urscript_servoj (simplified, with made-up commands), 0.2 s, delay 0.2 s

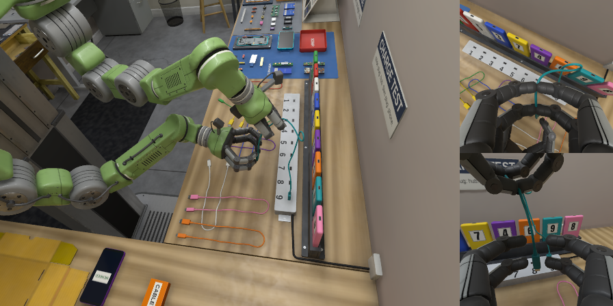R joints -41 -5 38 72 93 66 -43, 636 23 165, 97 -19 -15, -19 -98 2, 25, tips 18 -20 131, 18 21 131, -18 20 130, -18 -20 131. L joints -22 27 64 30 114 125 -93, 675 53 249, 43 22 -88, 44 -90 0, 0, tips 18 7 131, 18 -6 131, -18 -5 131, -18 6 131. Torso joints 668. Base. Camera 712 -423 756, -21 58 -78, 98 17 -14
right: servoj([-0.7132, -0.0915, 0.6558, 1.2580, 1.6226, 1.1553, -0.7468])
right: rq_move(205)
right: set_thumb([0.018, -0.020, 0.131])
right: set_index([0.018, 0.021, 0.131])
right: set_middle([-0.018, 0.020, 0.130])
right: set_ring([-0.018, -0.020, 0.131])
left: servoj([-0.3901, 0.4670, 1.1197, 0.5321, 1.9942, 2.1856, -1.6311])
left: rq_move(255)
left: set_thumb([0.018, 0.007, 0.131])
left: set_index([0.018, -0.006, 0.131])
left: set_middle([-0.018, -0.005, 0.131])
left: set_ring([-0.018, 0.006, 0.131])
set_torso([0.668])
set_base([0.000, 0.000, 0.0000])

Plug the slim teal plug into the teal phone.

right: servoj([-0.7083, -0.0868, 0.6527, 1.2533, 1.6255, 1.1484, -0.7428])
right: rq_move(213)
right: set_thumb([0.018, -0.017, 0.131])
right: set_index([0.018, 0.018, 0.131])
right: set_middle([-0.018, 0.017, 0.130])
right: set_ring([-0.018, -0.017, 0.131])
left: servoj([-0.3909, 0.4686, 1.1192, 0.5314, 1.9892, 2.1873, -1.6259])
left: set_thumb([0.018, -0.001, 0.127])
left: set_index([0.018, 0.005, 0.125])
left: set_middle([-0.018, 0.006, 0.125])
left: set_ring([-0.018, -0.005, 0.124])
